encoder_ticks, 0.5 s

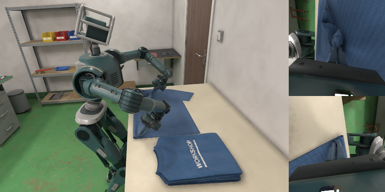R joints 93 41 -124 105 -64 85 -44, 288 -216 828, -63 -10 -77, -76 -12 64, 5. L joints 91 55 -118 96 -64 92 -48, 322 296 838, -64 -8 -77, 76 10 -64, 4. Torso joints 366. Base. Camera 424 -1023 1467, -11 89 -44, 99 10 -6
3112,2514,640,3247,1320,3012,1549,5,3085,2676,702,3142,1323,3090,1504,4,366,0,0,2048

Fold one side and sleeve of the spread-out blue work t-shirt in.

3107,2508,641,3237,1320,3013,1546,7,3073,2671,701,3133,1315,3079,1498,6,366,0,0,2048
